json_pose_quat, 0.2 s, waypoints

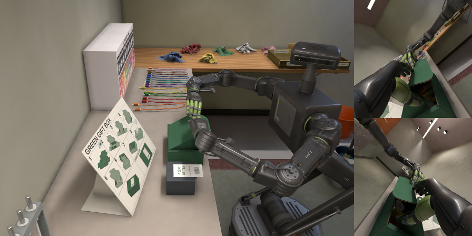R 499 -97 137, 22 58 -79, 3 80 59, 81, tips 15 -2 125, 21 94 125, 4 93 125, -12 89 122, -28 91 109. L 514 40 137, 7 -61 -79, 17 79 -59, 79, tips 14 0 125, 21 -93 125, 4 -94 125, -13 -94 122, -28 -96 107. Base. Camera 779 1074 804, -14 -86 -49, -99 15 2
{"right": {"position": [0.499, -0.097, 0.137], "rotation": [0.099, 0.048, 0.944, 0.310], "gripper": 0.081, "thumb": [0.015, -0.002, 0.125], "index": [0.021, 0.094, 0.125], "middle": [0.004, 0.093, 0.125], "ring": [-0.012, 0.089, 0.122], "little": [-0.028, 0.091, 0.109]}, "left": {"position": [0.514, 0.040, 0.137], "rotation": [0.060, 0.069, 0.944, -0.318], "gripper": 0.079, "thumb": [0.014, 0.000, 0.125], "index": [0.021, -0.093, 0.125], "middle": [0.004, -0.094, 0.125], "ring": [-0.013, -0.094, 0.122], "little": [-0.028, -0.096, 0.107]}, "base": [0.000, 0.000, 0.000]}

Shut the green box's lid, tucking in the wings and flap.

{"right": {"position": [0.499, -0.096, 0.137], "rotation": [0.099, 0.049, 0.945, 0.309], "gripper": 0.076, "thumb": [0.016, 0.004, 0.125], "index": [0.020, 0.094, 0.125]}, "left": {"rotation": [0.060, 0.068, 0.944, -0.317], "gripper": 0.075, "thumb": [0.016, -0.003, 0.125], "index": [0.021, -0.092, 0.125], "middle": [0.004, -0.093, 0.125], "little": [-0.027, -0.096, 0.107]}}
